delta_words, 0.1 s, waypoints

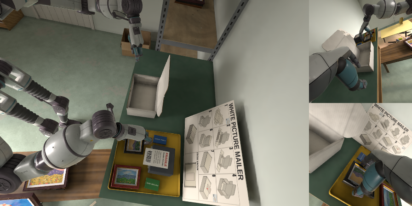R -1 798 249, 0 100 1, 100 0 -4, 89, tips 22 5 154, 30 114 156, 6 114 154. L -29 686 715, 3 100 -8, -36 9 93, 33, tips 22 -21 153, 22 -94 154, 8 -54 92. Base. Camera 1692, 11 86 50, 99 -12 0

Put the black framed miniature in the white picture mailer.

R left 5 up 65 tipaway 0 close 14t500527498i500485501m500490500 L up 1 near 1 tipaway 0 close 1t499500500i500500500m500500500 B500499500
